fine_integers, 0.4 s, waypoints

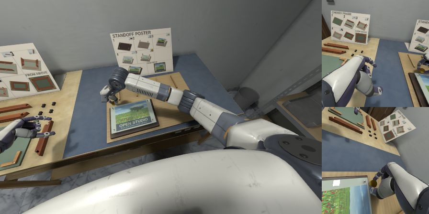R 547 153 83, 0 0 -100, 55 83 0, 11, tips 15 28 125, 16 63 125, 6 45 63, -10 43 56, -22 42 51. L 428 401 150, 28 -58 -77, -90 -44 0, 38, tips 11 -9 124, 21 -88 125, 5 -36 72, -9 -34 63, -20 -35 59. Base. Head -15 56. Camera 119 -18 584, 54 -14 -83, -26 -97 0
54651,15326,8311,-9088,-30065,-46,1085,1502,2825,12457,1551,6326,12536,644,4494,6291,-1025,4313,5553,-2215,4208,5073,42781,40100,14998,22524,-14043,8209,3765,1123,-926,12395,2129,-8799,12497,535,-3582,7202,-898,-3438,6302,-2026,-3507,5866,0,0,0,-2620,9788

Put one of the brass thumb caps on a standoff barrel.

53094,16411,8203,-9087,-30064,-46,0,1548,3991,12187,1722,5192,12173,642,4497,6284,-1037,4340,5528,-2137,4130,5050,42772,40101,15000,22525,-14043,8209,3721,1135,-930,12354,2174,-8747,12540,535,-3558,7236,-905,-3387,6381,-1969,-3523,5861,-1,14,0,-2626,9786
